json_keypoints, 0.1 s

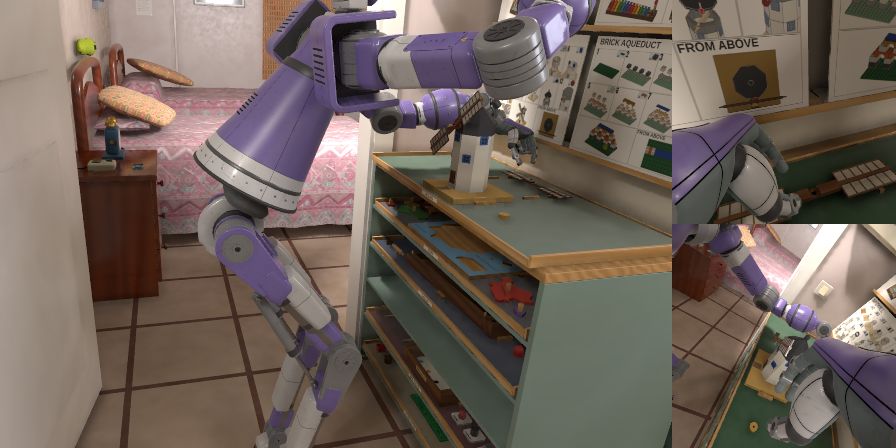R 390 -221 1146, 0 0 -100, 17 98 0, 28, tips 15 25 124, 23 68 125, 6 68 126, -10 40 66. L 716 130 883, 7 -50 -86, -100 0 -8, 16, tips 15 -25 124, 15 -69 126, 6 -43 74, -10 -40 66. Base. Camera -307 -1200 1235, 30 89 -35, 95 -30 5
{"right": {"points": [390.1, -221.3, 1266.1, 385.9, -245.0, 1146.2, 394.3, -197.9, 1146.1], "thumb": [15.1, 25.4, 124.4], "index": [23.5, 68.4, 125.5], "middle": [6.0, 68.1, 125.5], "ring": [-9.8, 40.0, 65.5]}, "left": {"points": [707.4, 190.0, 986.8, 697.9, 129.8, 881.8, 733.9, 129.7, 884.8], "thumb": [14.9, -25.0, 124.1], "index": [15.0, -69.0, 125.6], "middle": [6.2, -43.2, 73.6], "ring": [-9.9, -40.3, 66.0]}, "base": [0.0, 0.0, 0.000]}

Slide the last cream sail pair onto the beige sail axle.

{"right": {"points": [390.2, -221.8, 1265.9, 386.0, -245.3, 1145.9, 394.3, -198.2, 1145.9], "thumb": [15.1, 25.5, 124.4], "index": [23.4, 68.8, 125.4], "ring": [-10.4, 39.8, 65.8]}, "left": {"points": [724.5, 175.9, 966.2, 706.5, 120.8, 859.6, 742.8, 120.4, 859.8], "thumb": [15.0, -24.5, 124.1], "index": [14.8, -68.5, 125.5], "middle": [6.2, -43.4, 73.2], "ring": [-9.9, -39.8, 65.5]}, "base": [-0.1, 0.0, 0.000]}
